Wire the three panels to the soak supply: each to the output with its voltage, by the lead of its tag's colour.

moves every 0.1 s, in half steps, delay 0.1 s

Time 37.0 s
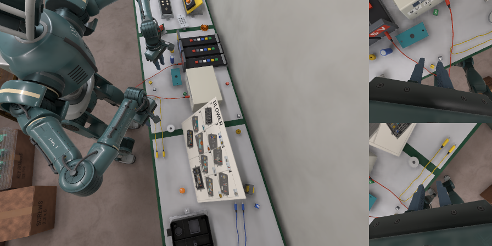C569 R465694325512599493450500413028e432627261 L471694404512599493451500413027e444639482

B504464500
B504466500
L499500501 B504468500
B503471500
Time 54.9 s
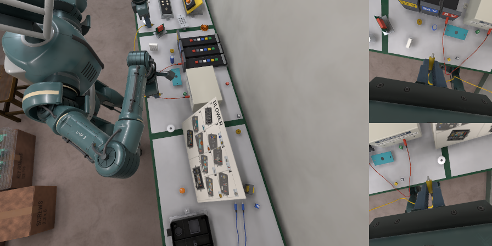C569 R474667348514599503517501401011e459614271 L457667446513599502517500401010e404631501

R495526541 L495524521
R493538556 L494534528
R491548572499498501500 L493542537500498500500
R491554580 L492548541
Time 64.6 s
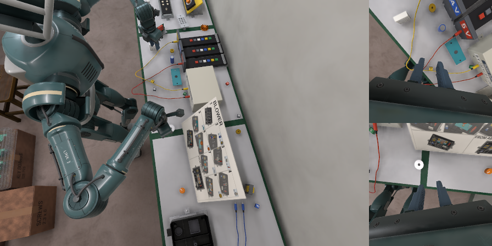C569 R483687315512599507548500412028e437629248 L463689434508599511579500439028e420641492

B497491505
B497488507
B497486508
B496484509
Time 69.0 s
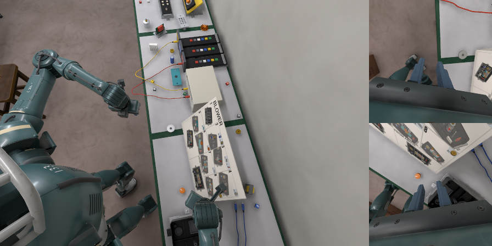C569 R520687244507599512586500449028e515629163 L442689336501599514599500488028e376641364

hold
hold
hold
hold
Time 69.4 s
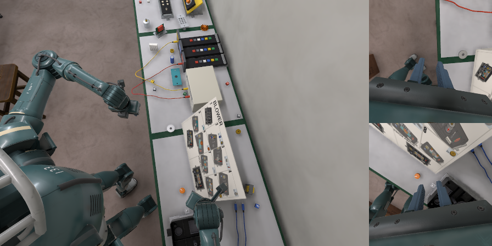C569 R520687244507599512586500449028e516629162 L442689335501599514599500489028e376641363

hold
R501502499
R509506495500498500500
R517510489500494500500
R534520481500490500500
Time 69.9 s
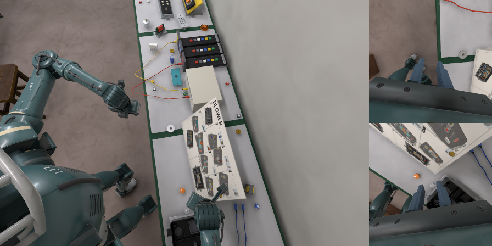C569 R521688243506599512587500451028e516629162 L442689335501599514599500489028e376641363

R549530473500486500500
R563540465500482500500
R569544459501478499500
R575546457501478499500
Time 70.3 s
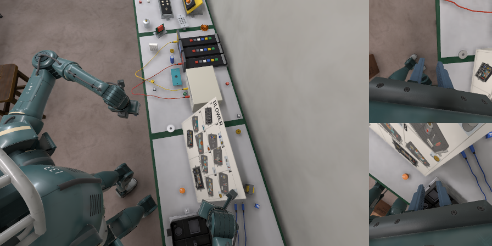C569 R532695236505599513592501461028e513632157 L442689335501599514599500489028e375641363

R576544458501478499500
R573544464501478499500
R569544471500478497500
R564544483499480499500
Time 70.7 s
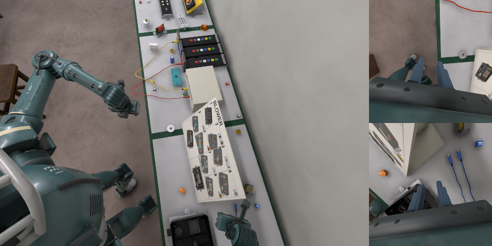C569 R548705227503599514597501477028e511635155 L442689335501599514599500489028e375641363

R559544499500484500500e522500537
R555542514501486499500e526500547
R550540521500486497500e526504553
R543536522499488499500e524508552
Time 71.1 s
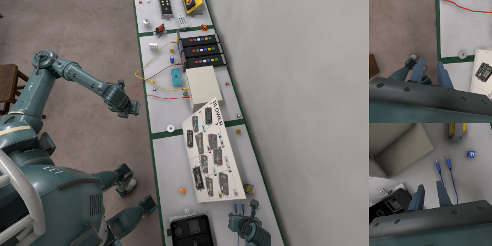C569 R561714227501599514599501489028e516635162 L442689335501599514599500489028e375641363

R536530521500490500500
R525522515501494499500
R517512509501496499500
R508506503
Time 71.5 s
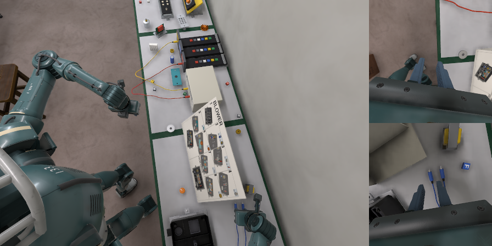C569 R568720231500599514600500496028e520638171 L442689335501599514599500489028e376641363

hold
hold
hold
R499506501
R499516501
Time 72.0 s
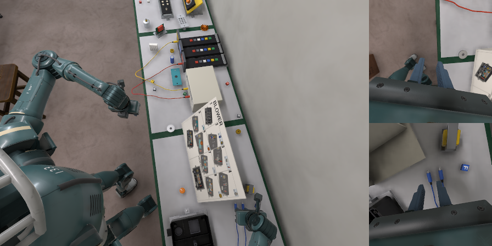C569 R568720231500599514600500497028e521638172 L442689335501599514599500489028e376641363

R497530500
R496540501499498499500
R496542504
R498542504
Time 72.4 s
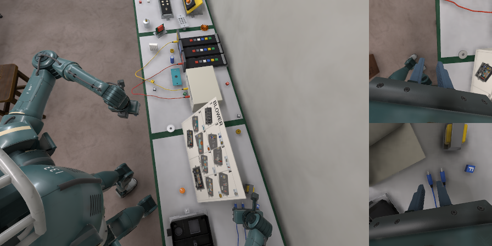C569 R568728232500599514600500497028e521640174 L442689335501599514599500489028e376641363

R498536504
R498530504
R500524503
R501520501
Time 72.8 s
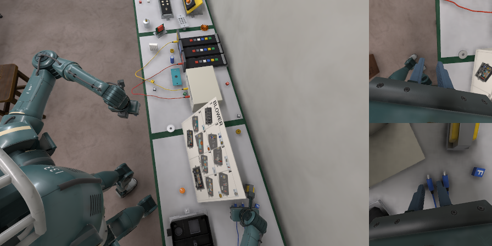C569 R567735232501599513600500497028e522644177 L442689335501599514599500489028e376641363

R501512501
R500506500
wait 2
R500504500500500500472
Re503496506
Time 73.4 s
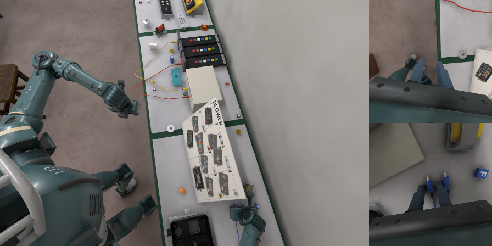C569 R567737233501599514600499497028e522645178 L442689335501599514599500489028e376641363

hold
hold
hold
hold
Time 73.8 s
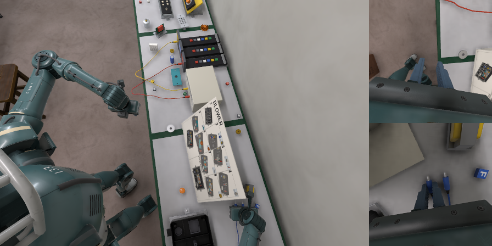C569 R568737233501599514600499497010e522644179 L442689335501599514599500489028e376641363

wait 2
R499496499
R500484497
R500464494
R495444491
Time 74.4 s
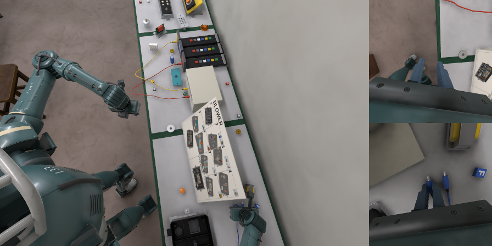C569 R568735232501599514600499497010e522644178 L442689335501599514599500489028e376641363

R486428486501498501500
R479416478500494503500
R470410474499492501500
R463408472500492500500
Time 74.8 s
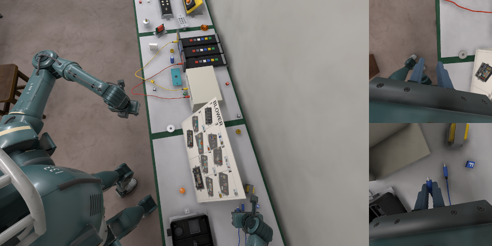C569 R564718229500599514600500500010e519638169 L442689335501599514599500489028e376641363

R452414479500490500500
R441426490499488501500
R428442508499486501500
R415456523499484501500
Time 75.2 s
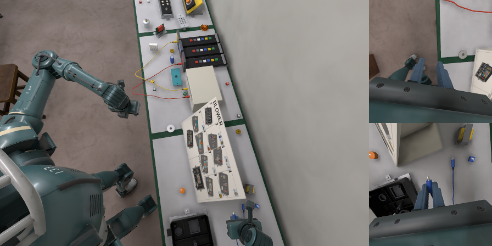C569 R553701225500599514600499508010e513635157 L442689335501599514599500489028e376641363

R404470533499484501500e492492491
R401478538501484501500e499486501
R403488543501484501500e507490510
R407502544500486503500
